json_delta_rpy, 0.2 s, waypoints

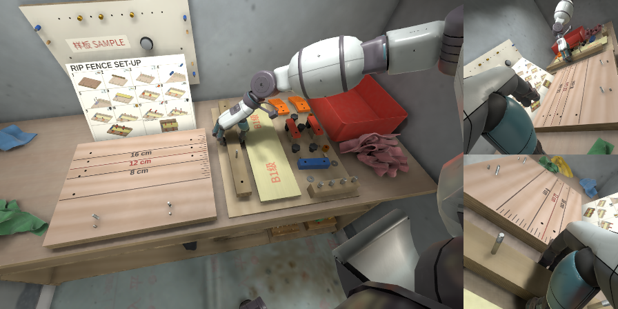R 599 -270 52, 0 0 -100, 30 95 0, 44, tips 21 24 153, 29 88 154, 6 88 154. L 636 512 241, 9 -33 -94, -22 91 -35, 119, tips 21 14 152, 30 -130 154, 6 -130 154. Base. Head -27 54. Camera 143 -34 656, 52 -27 -81, -46 -89 0

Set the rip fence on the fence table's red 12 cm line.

{"right": {"position": {"x": 0.5, "y": 5.4, "z": 29.0}, "rotation": {"roll": 0.0, "pitch": 0.0, "yaw": -1.5}, "grip": 0.25, "thumb": {"thumb_x": 2.3, "thumb_y": 30.0, "thumb_z": -7.1}, "index": {"index_x": -0.3, "index_y": -21.6, "index_z": -5.9}, "middle": {"middle_x": 0.3, "middle_y": -10.4, "middle_z": -3.0}}, "left": {"position": {"x": -1.0, "y": 0.5, "z": -0.3}, "index": {"index_x": 0.0, "index_y": 0.1, "index_z": 0.0}, "middle": {"middle_x": 0.0, "middle_y": 0.1, "middle_z": 0.0}}, "base": {"forward": 0.0, "left": 0.1, "turn_left": 0.0}, "head": {"pan": 0.1, "tilt": 0.0}}
